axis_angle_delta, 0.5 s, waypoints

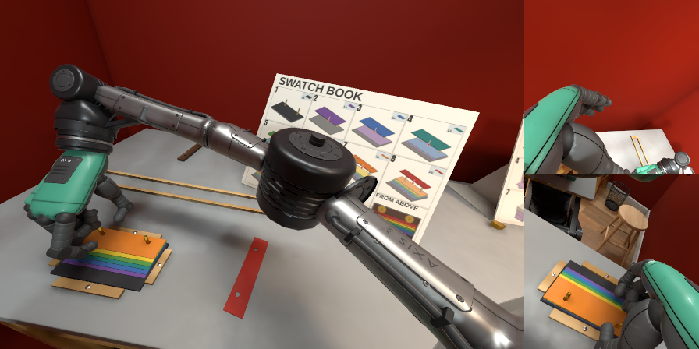R 494 117 30, -5 -13 -99, -90 43 -1, 23, tips 17 20 106, 17 73 108, 6 43 74, -10 40 66, -21 39 59. L 238 329 386, 80 -49 -36, -48 -87 10, 96, tips 15 12 123, 21 -106 124, 4 -106 125, -13 -107 122, -28 -104 102. Base. Head -20 14. Camera 258 -32 306, 75 -33 -57, -32 -94 13

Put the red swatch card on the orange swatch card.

right position: -3.8 -8.2 3.9; rotation: 0.10 -0.01 1.00 28.4; gripper: 2.0; thumb: 0.0 0.3 0.0; index: 0.0 -0.1 0.0; middle: 0.0 0.0 0.0; ring: 0.0 0.0 0.0; little: 0.0 0.0 0.0
left position: 0.0 0.0 0.0
base: 0.0 0.0 0.0
head: 0.2 0.0
